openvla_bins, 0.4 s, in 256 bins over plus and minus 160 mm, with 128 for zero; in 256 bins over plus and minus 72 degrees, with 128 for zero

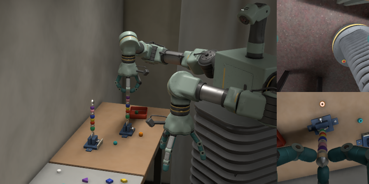R -47 7 1911, -2 94 34, -86 15 -49, 20, tips 0 -19 131, 16 8 131, -15 9 131. L 123 204 1349, -2 94 34, -51 -30 81, 142, tips 0 82 147, 71 -41 147, -71 -41 147. Base. Camera 844, 2 -94 -34

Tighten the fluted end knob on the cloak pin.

129 120 125 128 127 127 135 128 114 140 141 136 141 115 135 140 128 128 128 128 128 128 255 128 128 128 128 128 128 128 128 128 128 128 128
